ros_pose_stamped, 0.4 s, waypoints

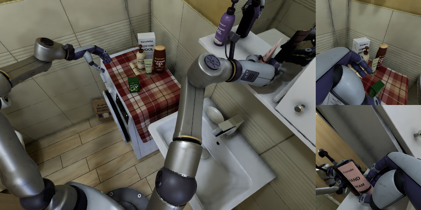R 730 -289 482, 94 -11 -31, -12 -99 0, 21, tips 17 32 137, 24 68 138, 6 70 138, -13 69 133. L 597 334 264, 18 -69 -70, -97 -25 0, 56, tips 16 -15 137, 26 -87 138, 6 -88 138, -15 -88 134. Camera 185 -204 863, 48 27 -84, 51 -86 1
right_pose: {position: {x: 0.7304, y: -0.2893, z: 0.4820}, orientation: {x: 0.807, y: -0.049, z: 0.587, w: 0.033}}
right_gripper: {position: 0.0209}
right_thumb: {thumb_x: 0.0170, thumb_y: 0.0319, thumb_z: 0.1370}
right_index: {index_x: 0.0240, index_y: 0.0684, index_z: 0.1376}
right_middle: {middle_x: 0.0055, middle_y: 0.0702, middle_z: 0.1377}
right_ring: {ring_x: -0.0134, ring_y: 0.0687, ring_z: 0.1332}
left_pose: {position: {x: 0.5966, y: 0.3345, z: 0.2641}, orientation: {x: 0.731, y: -0.563, z: 0.303, w: 0.236}}
left_gripper: {position: 0.0557}
left_thumb: {thumb_x: 0.0164, thumb_y: -0.0153, thumb_z: 0.1368}
left_index: {index_x: 0.0258, index_y: -0.0873, index_z: 0.1380}
left_middle: {middle_x: 0.0055, middle_y: -0.0877, middle_z: 0.1379}
left_ring: {ring_x: -0.0151, ring_y: -0.0879, ring_z: 0.1335}

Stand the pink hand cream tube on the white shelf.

right_pose: {position: {x: 0.7303, y: -0.2892, z: 0.4737}, orientation: {x: 0.807, y: -0.049, z: 0.587, w: 0.033}}
right_gripper: {position: 0.0063}
right_thumb: {thumb_x: 0.0166, thumb_y: 0.0519, thumb_z: 0.1310}
right_index: {index_x: 0.0230, index_y: 0.0581, index_z: 0.1342}
right_middle: {middle_x: 0.0055, middle_y: 0.0622, middle_z: 0.1347}
right_ring: {ring_x: -0.0133, ring_y: 0.0661, ring_z: 0.1322}
left_pose: {position: {x: 0.5965, y: 0.3345, z: 0.2641}, orientation: {x: 0.731, y: -0.563, z: 0.303, w: 0.236}}
left_gripper: {position: 0.0560}
left_thumb: {thumb_x: 0.0167, thumb_y: -0.0146, thumb_z: 0.1371}
left_index: {index_x: 0.0261, index_y: -0.0874, index_z: 0.1375}
left_middle: {middle_x: 0.0055, middle_y: -0.0878, middle_z: 0.1379}
